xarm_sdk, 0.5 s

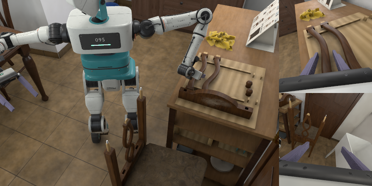R 436 -347 1035, 52 67 -53, 85 -45 27, 128. L 38 579 787, -55 53 -64, 69 72 0, 56. Base. Camera 1215 184 1880, -69 0 -73, 3 100 -3
right.set_servo_cartesian([435.8, -346.6, 1035.1, 152.9, -53.2, 84.6])
right.set_gripper_position(850)
left.set_servo_cartesian([38.2, 579.2, 787.4, 179.7, -50.2, 136.6])
left.set_gripper_position(369)
base.move(0.0, 0.0, 0.0)

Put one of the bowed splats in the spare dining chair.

left.set_servo_cartesian([38.1, 579.2, 793.1, 179.9, -50.1, 136.4])
left.set_gripper_position(0)
base.move(-0.2, 0.0, 0.0)
